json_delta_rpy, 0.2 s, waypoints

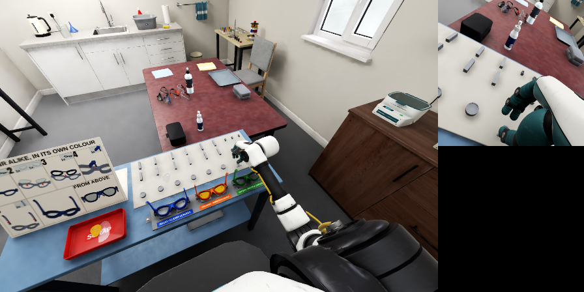R 491 -314 82, 7 19 -98, 100 -8 5, 16, tips 15 31 124, 24 62 126, 6 63 125, -10 40 66, -21 39 59. Base. Head -23 47. Camera 63 -42 714, 63 -26 -73, -39 -92 -1

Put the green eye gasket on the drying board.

{"arm": {"position": {"x": 0.1, "y": 3.0, "z": 0.9}, "rotation": {"roll": -0.1, "pitch": 0.0, "yaw": 0.0}, "thumb": {"thumb_x": -0.1, "thumb_y": -0.1, "thumb_z": 0.0}, "index": {"index_x": 0.7, "index_y": 0.2, "index_z": 0.4}, "middle": {"middle_x": 0.0, "middle_y": 0.1, "middle_z": 0.0}, "ring": {"ring_x": 0.0, "ring_y": 0.0, "ring_z": 0.2}, "little": {"little_x": 0.0, "little_y": -0.1, "little_z": 0.2}}, "base": {"forward": -0.2, "left": -0.4, "turn_left": 0.0}}
